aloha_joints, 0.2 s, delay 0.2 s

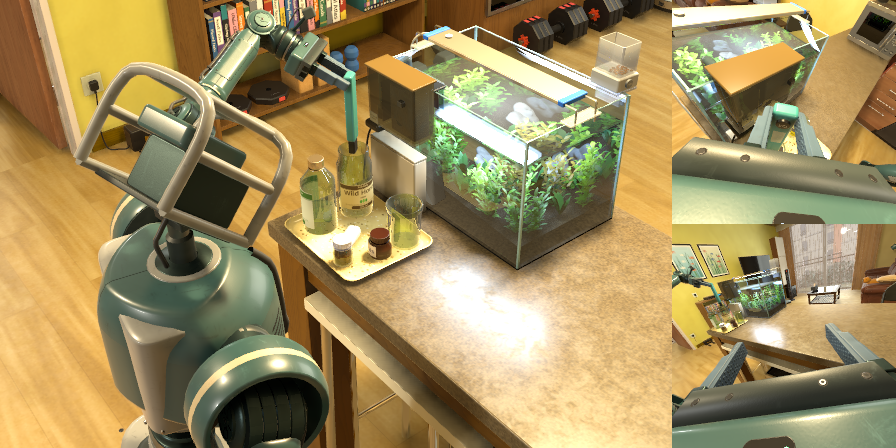R joints -17 29 66 114 -60 90 -53, 304 -427 250, 72 69 -7, 69 -72 3, 110. L joints 81 70 -47 40 120 -89 112, 530 575 330, 66 -59 -47, -67 -74 0, 31. Torso joints 481. Camera -145 -1005 1207, 30 75 -59, 91 -41 -5
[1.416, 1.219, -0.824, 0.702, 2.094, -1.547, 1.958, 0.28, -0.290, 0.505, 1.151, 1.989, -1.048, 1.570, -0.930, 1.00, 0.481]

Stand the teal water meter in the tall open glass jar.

[1.143, 1.259, -0.783, 0.763, 2.241, -1.423, 1.837, 0.00, -0.290, 0.505, 1.151, 1.989, -1.049, 1.570, -0.930, 1.00, 0.481]
